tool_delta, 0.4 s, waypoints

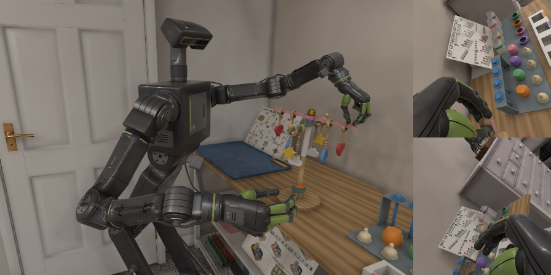R 164 284 538, 84 0 55, 55 8 -83, 30, tips 15 24 125, 24 69 126, 6 69 125, -10 40 66, -22 39 59. L 515 201 948, 2 100 7, -70 -3 72, 8, tips 16 -36 123, 23 -58 124, 7 -61 124, -10 -43 56, -22 -42 51. Base. Camera 1383, 0 27 96, 100 0 0

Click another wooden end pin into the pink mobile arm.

R500500500500500500501t500500500i500501500m500499500r500500499l500500500 L500519489508497499492t501480492i499507498m499514494r500500500l501501501 B500500500
